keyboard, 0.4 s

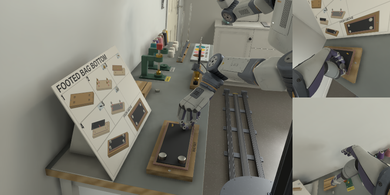R 119 56 1393, -53 57 -62, -71 11 70, 96, tips 15 -12 123, 21 106 124, 4 106 125, -13 107 122, -28 104 102. L 154 472 778, 1 100 -1, 86 0 51, 15, tips 15 -32 124, 23 -62 125, 6 -62 125, -10 -40 65, -21 -39 59. Base. Camera 515, 1 43 90, 100 -2 0

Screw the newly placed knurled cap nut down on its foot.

L> e45 x15 index 0 1 0 middle 0 -1 0 ring 0 0 -2 little 1 0 -1
